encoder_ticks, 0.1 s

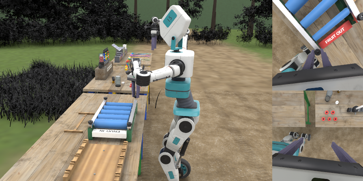R joints 9 130 19 96 -45 109 -163, 309 -403 427, 0 0 -100, 0 -100 0, 128. L joints 82 57 -75 130 92 -99 140, 341 214 140, 0 0 -100, 92 -38 0, 26. Torso joints 365. Base. Camera -45 1922 721, 21 -93 -29, -97 -22 1
2145,3531,2263,3135,1541,3285,197,128,2982,2698,1197,3527,3100,919,3642,26,365,0,0,2048

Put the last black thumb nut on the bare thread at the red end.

2145,3532,2263,3135,1541,3285,197,128,2979,2700,1195,3529,3095,922,3640,0,365,0,0,2048
